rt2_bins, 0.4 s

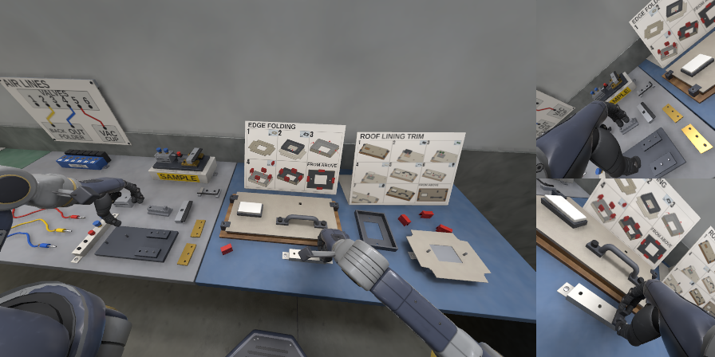R 385 -134 36, 0 0 -100, 100 3 0, 18, tips 15 30 124, 24 62 125, 6 64 125, -10 40 64, -21 39 58. L 362 428 200, 0 0 -100, -100 0 0, 61, tips 15 -9 124, 24 -84 125, 7 -84 125, -10 -41 66, -21 -39 59. Base. Head 7 43. Camera 114 11 596, 72 9 -68, 12 -99 0

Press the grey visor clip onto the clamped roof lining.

0 129 128 168 128 128 128 248 128 129 128 128 127 128 128 127 128 128 128 125 128 128 126 128 128 128 128 128 128 95 128 128 128 128 128 128 128 128 128 128 128 128 128 128 128 128 128 128 128 128
